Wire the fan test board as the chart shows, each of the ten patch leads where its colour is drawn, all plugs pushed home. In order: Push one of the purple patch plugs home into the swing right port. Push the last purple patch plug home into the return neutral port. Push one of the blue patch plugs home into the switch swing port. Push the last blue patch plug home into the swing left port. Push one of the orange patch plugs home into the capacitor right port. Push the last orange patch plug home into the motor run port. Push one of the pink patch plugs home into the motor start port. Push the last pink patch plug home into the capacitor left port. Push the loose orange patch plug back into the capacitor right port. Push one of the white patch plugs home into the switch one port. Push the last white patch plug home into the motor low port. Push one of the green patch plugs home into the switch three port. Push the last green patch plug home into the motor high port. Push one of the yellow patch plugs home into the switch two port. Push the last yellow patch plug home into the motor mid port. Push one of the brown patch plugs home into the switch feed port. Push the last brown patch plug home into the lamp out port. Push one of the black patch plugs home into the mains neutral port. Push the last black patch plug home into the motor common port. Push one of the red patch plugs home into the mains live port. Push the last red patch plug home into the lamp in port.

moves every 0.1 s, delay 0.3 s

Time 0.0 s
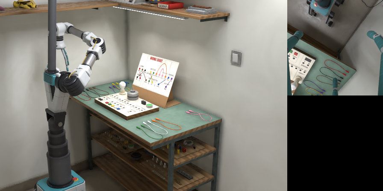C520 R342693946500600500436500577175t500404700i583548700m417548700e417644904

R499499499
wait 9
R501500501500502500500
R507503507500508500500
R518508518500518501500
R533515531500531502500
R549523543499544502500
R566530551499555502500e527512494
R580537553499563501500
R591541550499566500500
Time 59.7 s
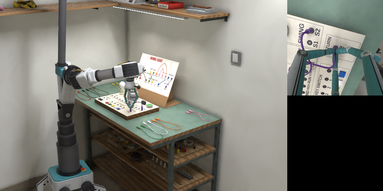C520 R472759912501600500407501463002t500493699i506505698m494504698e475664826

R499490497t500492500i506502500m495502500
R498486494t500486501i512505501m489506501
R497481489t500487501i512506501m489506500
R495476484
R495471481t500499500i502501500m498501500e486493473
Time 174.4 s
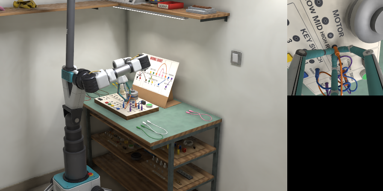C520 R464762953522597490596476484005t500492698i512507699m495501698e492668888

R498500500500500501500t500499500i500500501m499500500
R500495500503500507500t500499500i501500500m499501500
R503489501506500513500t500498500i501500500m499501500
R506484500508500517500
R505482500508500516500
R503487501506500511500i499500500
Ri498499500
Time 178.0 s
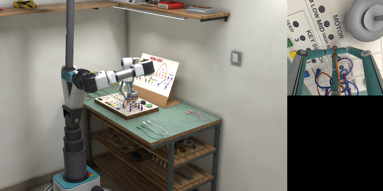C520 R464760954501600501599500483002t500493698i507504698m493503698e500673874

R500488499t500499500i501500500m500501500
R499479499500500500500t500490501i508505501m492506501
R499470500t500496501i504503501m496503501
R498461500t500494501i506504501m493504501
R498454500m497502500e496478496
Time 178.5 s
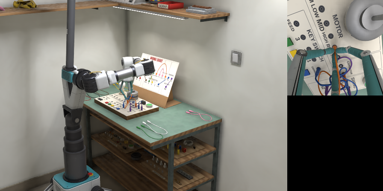C520 R465757954500600500598499483005t500490699i507504699m493504699e500673874

R498447500t500497500m497502500e494473495
R498444500
R498453500
R498465501
R499480501
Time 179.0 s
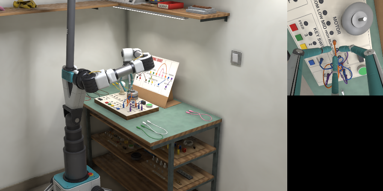C520 R465739954500600500599500483022t500482700i515509700m485509700e499664872

hold
hold
hold
R498500500 B501500500
B509500500
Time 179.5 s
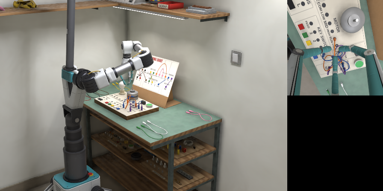C520 R465728954500600500599500483022t500482700i515509700m485509700e497658871

B521499499
B529499498
B525499498
B513500499
hold
hold
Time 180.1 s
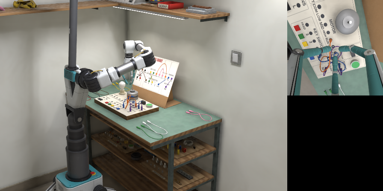C520 R472728959500600500598500483023t500482700i515509700m485509700e504658876

hold
hold
hold
hold
R505499498
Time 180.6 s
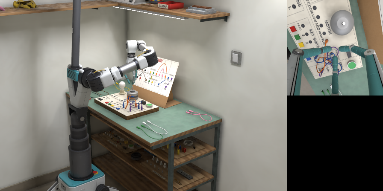C520 R473728960500600500598500482023t500482700i515509700m485509700e505658877

R513499495
R526500490
R538500485
R551500481
R562500477
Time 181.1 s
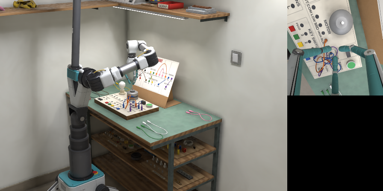C520 R475728959500600500598500482023t500482700i515509700m485509700e505658876

R569500474
R572500473e508509465
R572499473e506508470
R573499473e504506476
R573499473500501499500
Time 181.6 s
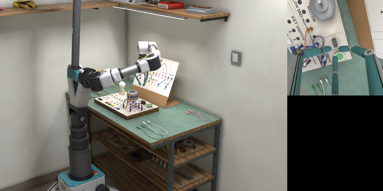C520 R497728951500600500598500482023t500482700i515509700m485509700e510662863

R573500473
R572500473
R572500473
R571502473
R569505474
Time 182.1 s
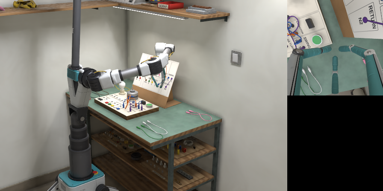C520 R530729940500600500598501482023t500482700i515509700m485509700e512665852

R562514476
R554525480
R544538484
R535548487500501499500
R525551490
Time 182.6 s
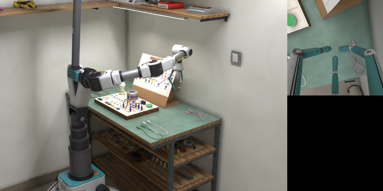C520 R560731929499600501598501482023t500482700i515509700m485509700e513669853

R518548493
R511537496
R506526497
R502514499
hold
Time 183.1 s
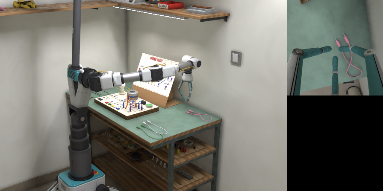C520 R576750923499600500598501481023t500482700i515509700m485509700e514679858

hold
hold
hold
hold
hold
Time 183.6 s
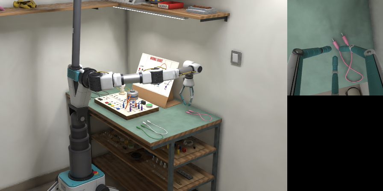C520 R578758922500600501598500481023t500482700i515509700m485509700e514683858

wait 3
R497505499
R497514499
R497527498499500500500
R498534498
R498534499
R498529499
R498519500500500499500
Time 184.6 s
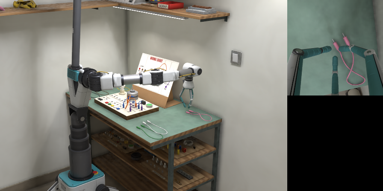C520 R578764922500600500598500481023t500482700i515509700m485509700e514685858

R498511500
hold
hold
hold
hold
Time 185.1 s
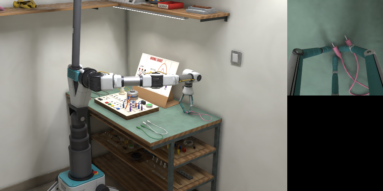C520 R578774922500600500598500481022t500482700i515509700m485509700e514691858

Rt500506500i495497500m505497500
hold
Rt500506500i495497500m505497500
R499501499t500501499i499499499m505497499
Rm506497499
hold
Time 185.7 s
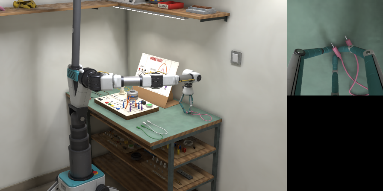C520 R578774922500600500598500481016t500486700i513508700m488507700e514691858

Ri499500500m505498500
Rm505498500
Rm506498500
hold
Rm507497499
Rt500502499i494498498m506498498
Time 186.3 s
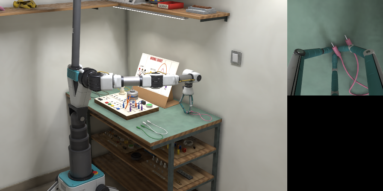C520 R578774921500600500598499481014t500486699i515507700m491504700e514691858

Rt500505498i491496497m509496496
hold
hold
hold
hold
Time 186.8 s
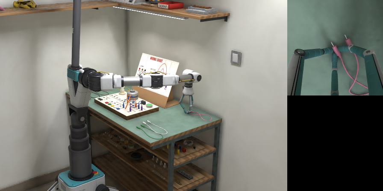C520 R578774921501600499598499481010t500489698i514507699m492502699e514691859

R497498501t500506499i489493496m512496496
R497497500t500507498i488492495m513496495
R496492500i487492495
R495487499t500505498e500492498
R490480497m511498496
R485476495
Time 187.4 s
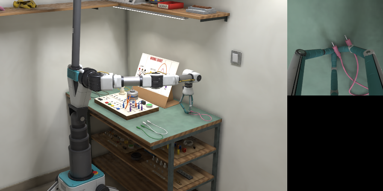C520 R578774922500600500598500481007t500491698i513507699m494500699e514691858

R475473491501501500500
R465474488
R453478483501502499500m512499496
R443481481501502499500
R436485478502503499500
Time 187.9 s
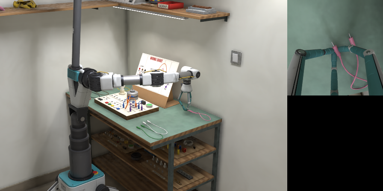C520 R574767920501600500598499480007t500491698i513507699m494500698e515685852

R432487477502504499500
R430489476502504499500
R430488476501504499500e487495455
R431486477501504499500
R433483479501504499500m512500496
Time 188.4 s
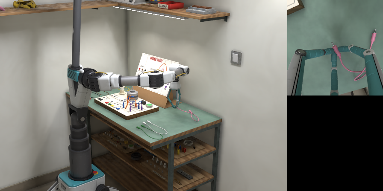C520 R551760912503600502597497477007t500491698i513507699m495500698e513680828

R438476483502504499500
R444468487502504499500
R449462494502504499500m511496496
R450460499501504500500
R448464504501503499500
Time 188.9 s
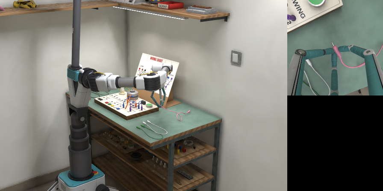C520 R523753902507600505596495471007t500491697i514507699m495501698e507678811

R445470507501503499500e500482508
R438480509501503499500
R433489510501503499500
R431498511501503500500
R433505511501502500500
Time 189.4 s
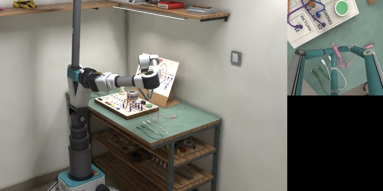C520 R501738901510599507594493466007t500491698i513507699m495500698e505673809

R438514509
R443523506e508492538
R450534504
R456542502
R463544500
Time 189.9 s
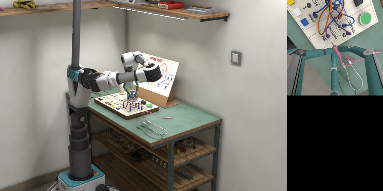C520 R473738906512599508592492462007t500491698i513507699m495500698e509665823

R470540499m512498496
R478530499
R484522499
R491512499e501504505
Re500502499
